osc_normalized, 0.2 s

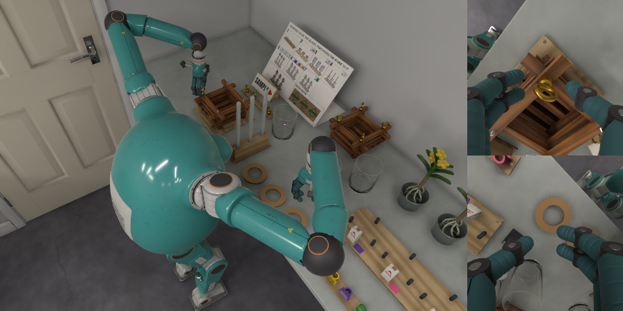R 305 -313 206, -1 -1 -100, -70 71 0, 25, tips 0 -22 146, 12 21 147, -12 20 146. L 305 396 139, 0 1 -100, 76 65 0, 46, tips 0 32 145, 12 -32 147, -12 -31 146. Base. Camera -232 -705 1178, 34 53 -78, 85 -53 1

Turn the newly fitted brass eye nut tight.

[0.000, 0.000, 0.000, 0.000, 0.000, 0.000, 0.60, 0.000, 0.000, 0.000, 0.000, 0.000, 0.000, 0.000, 0.000, 0.000, -0.006, -0.007, 0.001, 0.001, -0.001, 0.257, 0.26, 0.000, 0.000, 0.000, 0.000, 0.000, 0.000, 0.000, 0.000, 0.000, 0.000, 0.000, 0.000]
